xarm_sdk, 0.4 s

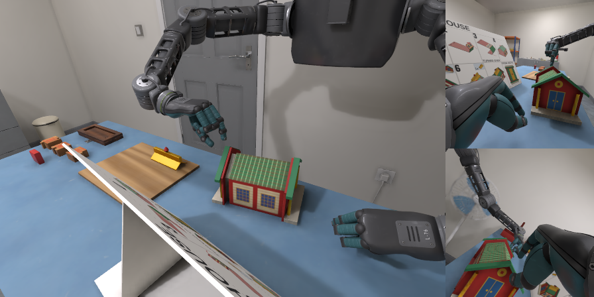R 592 -131 148, -2 58 -82, -2 82 58, 19, tips 15 23 124, 15 71 126, 7 44 74, -10 40 66. L 612 175 54, -35 -61 -71, -65 70 -28, 0, tips 15 -38 125, 17 -55 126, 6 -43 74, -10 -41 66. Base. Camera 979 186 397, -69 -53 -48, -59 81 -5
right.set_servo_cartesian([592.2, -131.1, 148.4, 144.7, -0.4, -178.2])
right.set_gripper_position(170)
right.move_thumb(15.4, 23.2, 124.2)
right.move_index(15.1, 71.4, 125.6)
right.move_middle(6.7, 43.6, 73.6)
right.move_ring(-10.3, 40.0, 66.2)
left.set_servo_cartesian([611.7, 175.4, 53.7, -158.1, -40.3, -151.5])
left.set_gripper_position(0)
left.move_thumb(15.4, -38.4, 124.6)
left.move_index(16.6, -54.7, 125.8)
left.move_middle(6.2, -43.3, 74.0)
left.move_ring(-9.9, -40.7, 65.8)
base.move(0.0, 0.0, 0.0)

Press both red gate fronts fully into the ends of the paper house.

right.set_servo_cartesian([598.2, -156.6, 144.4, 144.9, -12.5, -190.3])
right.set_gripper_position(168)
right.move_thumb(15.6, 23.0, 123.7)
right.move_index(15.1, 70.8, 125.6)
right.move_middle(6.6, 43.7, 73.7)
right.move_ring(-10.3, 40.0, 65.5)
left.set_servo_cartesian([600.5, 162.7, 52.4, -150.4, -42.8, -157.9])
left.move_thumb(17.1, -62.7, 115.4)
left.move_index(20.9, -30.1, 115.4)
left.move_middle(6.2, -43.3, 71.5)
left.move_ring(-9.9, -40.7, 63.3)
